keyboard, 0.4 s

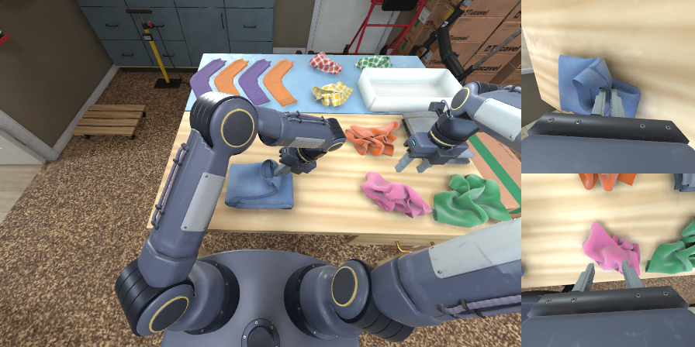R 424 485 330, 0 100 0, 100 0 -3, 51. L 64 595 384, -52 85 2, 85 52 -4, 8. Base. Camera 1438, 0 84 54, 100 0 0

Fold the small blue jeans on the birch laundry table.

L> a4 r4 w1 l9 z31
